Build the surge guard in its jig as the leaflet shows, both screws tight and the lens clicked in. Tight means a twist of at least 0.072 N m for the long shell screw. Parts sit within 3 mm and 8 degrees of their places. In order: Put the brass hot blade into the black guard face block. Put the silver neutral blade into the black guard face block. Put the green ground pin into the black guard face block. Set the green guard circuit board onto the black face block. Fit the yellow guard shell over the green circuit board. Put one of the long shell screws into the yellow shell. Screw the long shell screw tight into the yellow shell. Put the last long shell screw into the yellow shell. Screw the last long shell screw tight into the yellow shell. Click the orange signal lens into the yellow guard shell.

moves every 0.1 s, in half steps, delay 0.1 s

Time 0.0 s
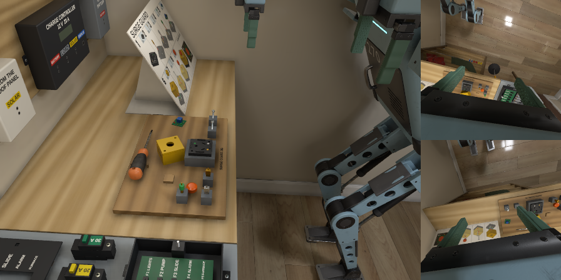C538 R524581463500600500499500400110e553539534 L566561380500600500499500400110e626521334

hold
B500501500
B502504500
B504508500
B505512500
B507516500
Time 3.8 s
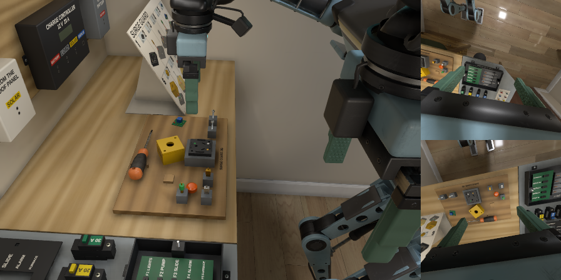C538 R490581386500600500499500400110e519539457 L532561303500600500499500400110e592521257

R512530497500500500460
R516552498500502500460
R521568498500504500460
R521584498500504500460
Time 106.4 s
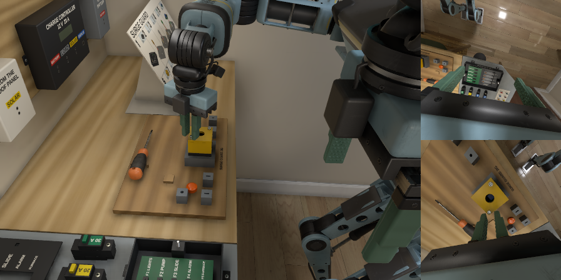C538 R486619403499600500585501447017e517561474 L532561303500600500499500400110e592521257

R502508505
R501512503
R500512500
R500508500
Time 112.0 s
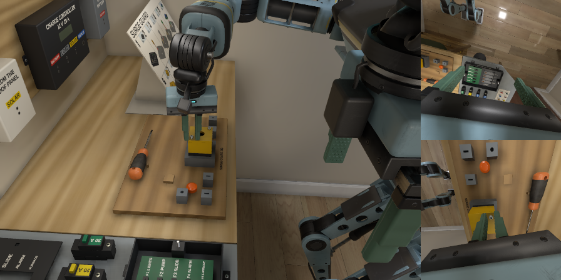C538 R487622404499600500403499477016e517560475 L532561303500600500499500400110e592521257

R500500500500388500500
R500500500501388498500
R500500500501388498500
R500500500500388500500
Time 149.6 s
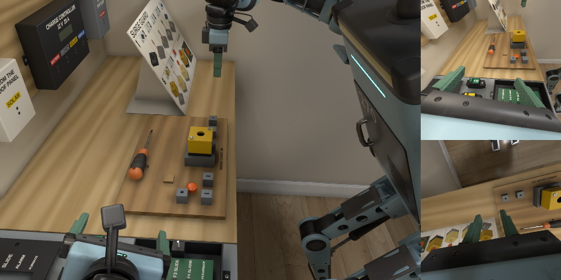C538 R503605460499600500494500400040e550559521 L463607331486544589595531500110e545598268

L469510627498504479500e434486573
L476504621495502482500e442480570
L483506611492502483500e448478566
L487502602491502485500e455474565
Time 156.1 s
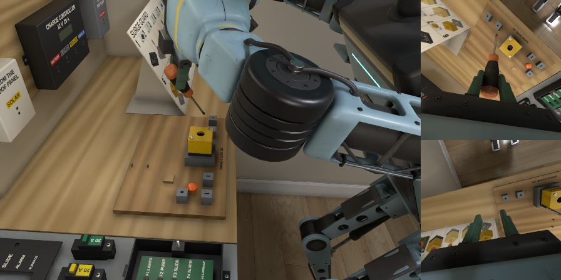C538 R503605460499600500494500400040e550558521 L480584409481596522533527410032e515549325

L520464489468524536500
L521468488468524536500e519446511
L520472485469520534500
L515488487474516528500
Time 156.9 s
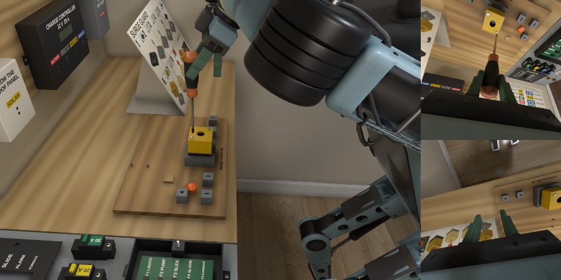C538 R503605460499600500494500400040e550559521 L487579405446584497504499400032e520533329

L500508500
hold
hold
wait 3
L496502500
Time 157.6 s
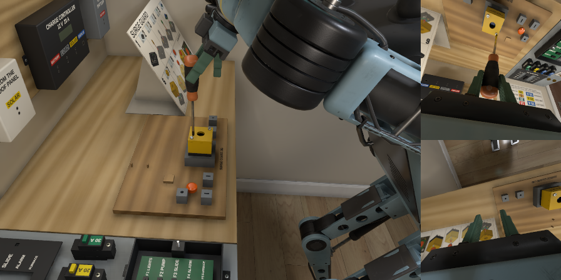C538 R503605460499600500494500400040e550559521 L487580405447584498504500400032e520534329

L492506503
hold
L497500501
hold
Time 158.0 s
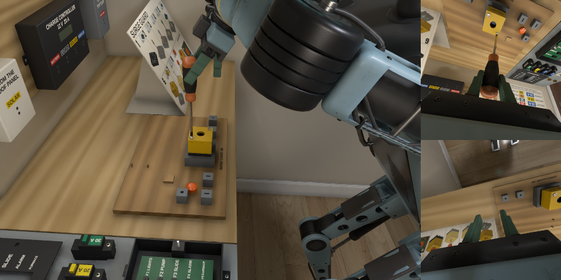C538 R503605460499600500494500400040e550559521 L486581405447585497504500400032e519535330

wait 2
L500502500
L500504500
L500506500
L500506500
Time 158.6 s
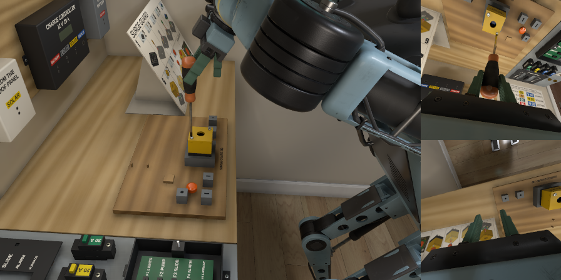C538 R503605460499600500494500400040e550559521 L486582405447584497504500400032e519535330

hold
hold
L498504499502504501500
L498504499502512501500
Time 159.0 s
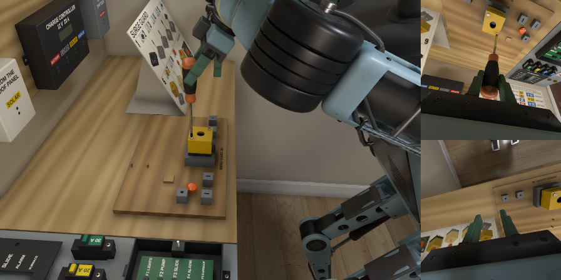C538 R503605460499600500494500400040e550559521 L486582405447585498504499400032e519535330

L497504501500522500500
L501506503499530502500
L500506504499536502500
L498504504500538500500
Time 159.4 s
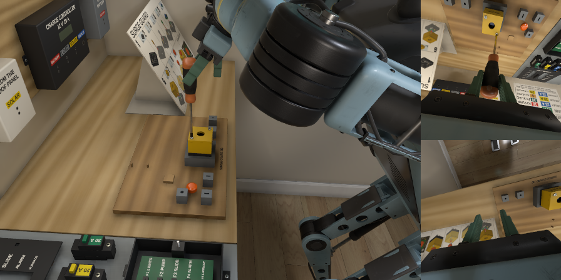C538 R503605460499600500494500400040e550559521 L486582405446584507485499401032e519537325

L496506498503538499500
L500506500502538501500
L499504502500538500500
L499504502500536500500
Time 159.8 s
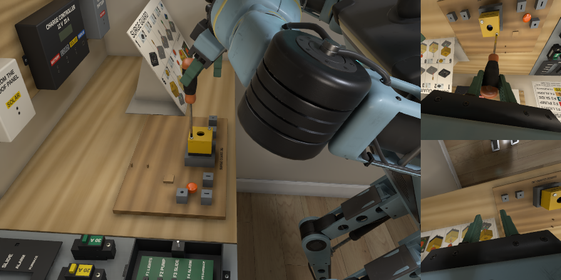C538 R503605460499600500494500400040e550559521 L486582405451584523458500409032e518540317

L499504502500536500500
L499506502500538500500
L499506502500540500500
L500506500502540501500
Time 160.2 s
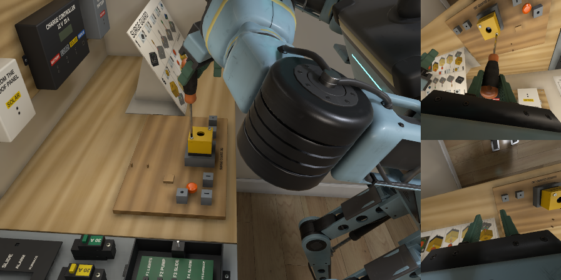C538 R503605460499600500494500400040e550559521 L486582406460584536435501424032e517545311

L501504503499534502500
L501504503499522502500
L500500500500492500500
L498500499
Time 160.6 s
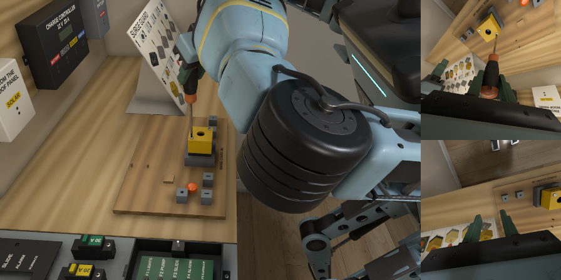C538 R503605460499600500494500400040e550559521 L486582406466584543422501437032e517548308

hold
hold
hold
L500488500
L500478500500498500500
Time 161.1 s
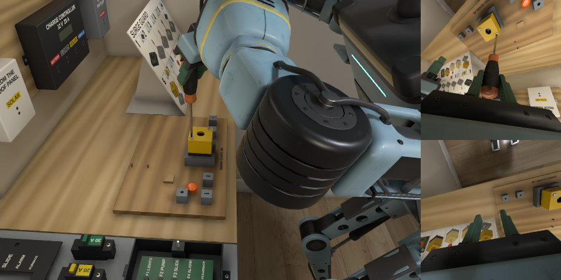C538 R503605460499600500494500400040e550559521 L486582406464584541425501433032e517548308

L505476504500488500500
L509482509500478500500
L512488512500470500500
L514492513500466500500e504468535
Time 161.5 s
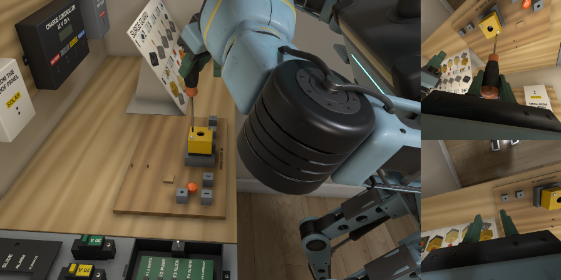C538 R503605460499600500494500400040e550559521 L487578407461584538432501427032e518544311

L516494514499464502500e506466536
L517496512499464502500e505472542
L515500511500464500500e505478542
L515498511500462500500
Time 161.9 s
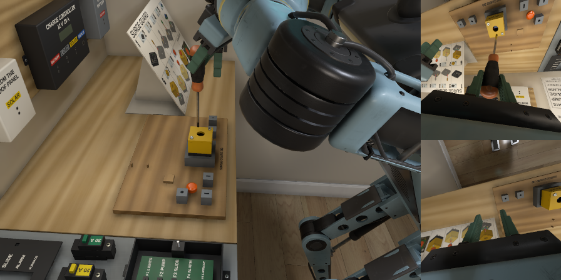C538 R503605460499600500494500400040e550559521 L490576409452584525454500411032e519538319

L515500511500462500500
L514502513500464500500
L514504513500464500500
L515504511500466500500
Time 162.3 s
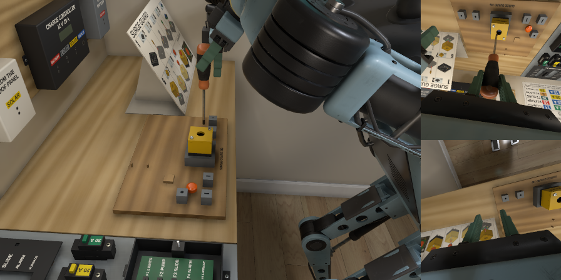C538 R503605460499600500494500400040e550559521 L493577412447584511481500402032e520534329

L513508510500472500500
L513512510499478502500
L506512505
L502508501500498500500e503494503
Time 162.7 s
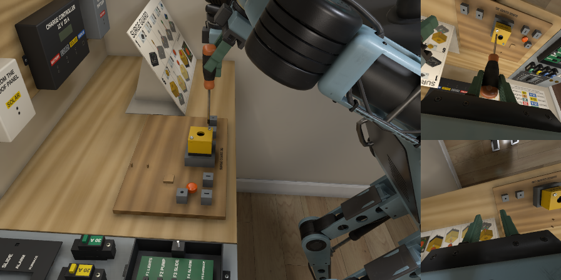C538 R503605460499600500494500400040e550559521 L497579414446584498503500400032e521533339

Le501496498
L500502500
hold
L500500500
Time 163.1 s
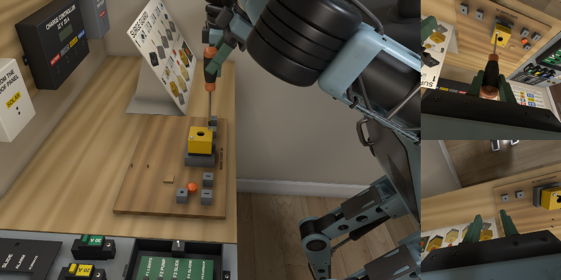C538 R503605460499600500494500400040e550559521 L497580415446584498504500400032e521533339

hold
hold
L500504500
L500508500
hold
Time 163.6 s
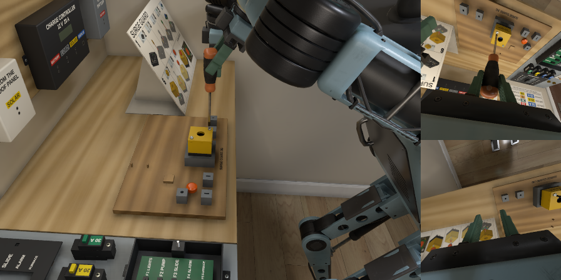C538 R503605460499600500494500400040e550559521 L497581415446584498504500400032e521533339

L500502500
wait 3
L500502500
L501504498
L501506498
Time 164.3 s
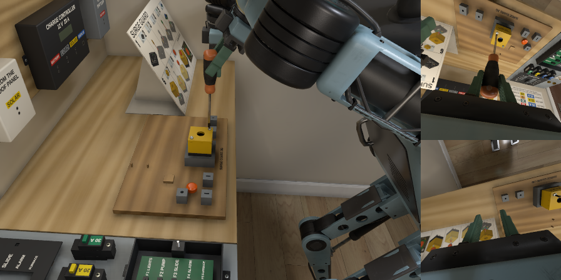C538 R503605460499600500494500400040e550559521 L497581415446584498504500400032e521533339

L500504500
hold
hold
L497504501500504500500
